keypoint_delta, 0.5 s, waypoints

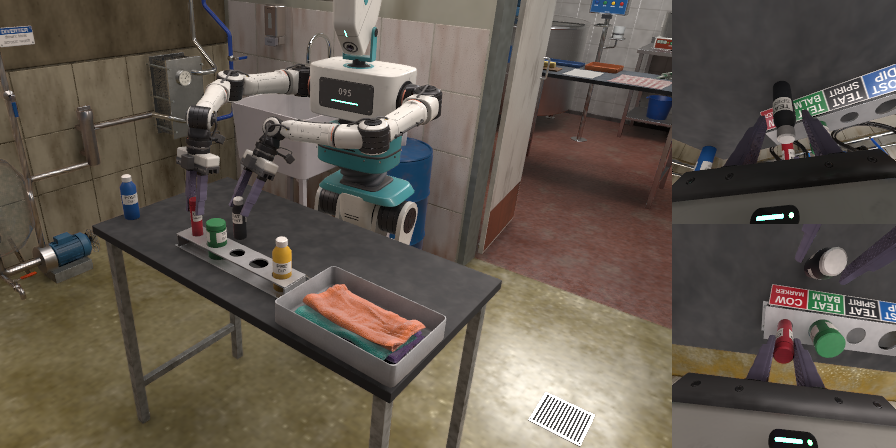R -379 664 1389, -11 99 -13, 78 0 -62, 30. L -266 692 1464, -40 87 -29, 59 0 -81, 63. Base. Camera 791, 1 45 89, 100 -3 0

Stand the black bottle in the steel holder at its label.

R500533500507501495493501505 L500510501491499514512499485 B500500500
